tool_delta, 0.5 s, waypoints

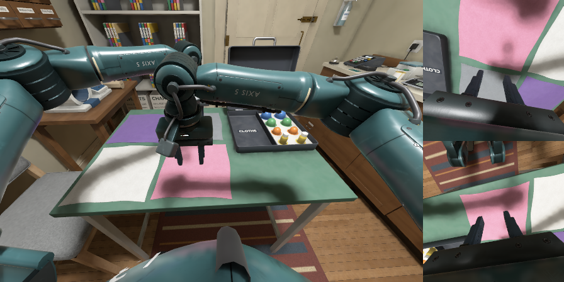R -54 277 254, 0 100 8, -100 0 -5, 44. L -64 278 442, 0 100 8, -100 0 -5, 44. Base. Head 6 40. Camera 419, 0 65 76, 100 0 0

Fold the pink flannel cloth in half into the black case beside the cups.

R504506626500510507500 L510497626501509505500 B500500500
